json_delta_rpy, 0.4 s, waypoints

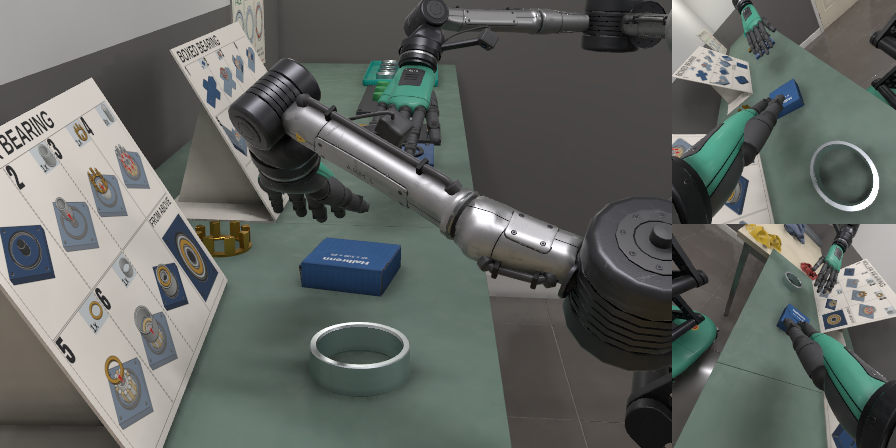R 490 -144 104, -1 0 -100, -3 100 0, 29, tips 56 104 74, 27 143 96, 5 154 102, -18 145 97, -40 123 85. L 474 297 98, -1 -4 -100, -24 97 -4, 29, tips 56 -104 75, 27 -144 97, 5 -151 105, -18 -145 97, -40 -122 85. Base. Camera 161 1061 426, 34 -88 -32, -93 -36 -1

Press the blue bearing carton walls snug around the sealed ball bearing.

{"right": {"position": {"x": 0.2, "y": -8.9, "z": 1.0}, "grip": 0.30, "thumb": {"thumb_x": -0.1, "thumb_y": -0.2, "thumb_z": -0.3}, "index": {"index_x": -0.1, "index_y": 0.0, "index_z": 0.0}, "middle": {"middle_x": 0.1, "middle_y": 0.1, "middle_z": -0.1}, "ring": {"ring_x": 0.1, "ring_y": -0.1, "ring_z": 0.1}, "little": {"little_x": -0.1, "little_y": 0.1, "little_z": 0.2}}, "left": {"position": {"x": 10.7, "y": -63.9, "z": 2.5}, "rotation": {"roll": 0.6, "pitch": -0.1, "yaw": 24.3}, "thumb": {"thumb_x": 0.8, "thumb_y": -0.4, "thumb_z": 0.1}, "middle": {"middle_x": 0.0, "middle_y": -2.4, "middle_z": -3.7}, "ring": {"ring_x": 0.1, "ring_y": -0.1, "ring_z": -0.2}, "little": {"little_x": 0.0, "little_y": -0.1, "little_z": -0.1}}, "base": {"forward": 0.0, "left": 0.1, "turn_left": 0.0}}
